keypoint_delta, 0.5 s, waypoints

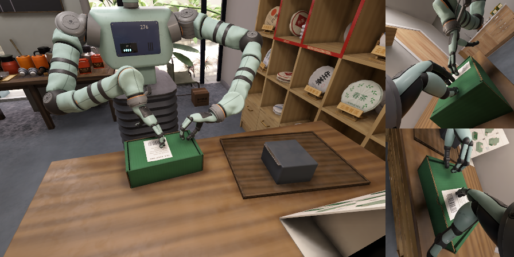R -155 401 555, -18 98 0, 73 13 -67, 81, tips 13 -31 89, 18 110 90, 6 112 90. L -23 390 541, -51 82 -27, 72 58 39, 14, tips 13 -28 104, 18 -54 105, 3 -55 105. Base. Camera 1336, 0 55 83, 100 0 0

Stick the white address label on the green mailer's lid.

R454497488500499503499501502t499500500i499500500m496497501 L499506499518514509483486490t498525501i501500500m499500500 B500499500
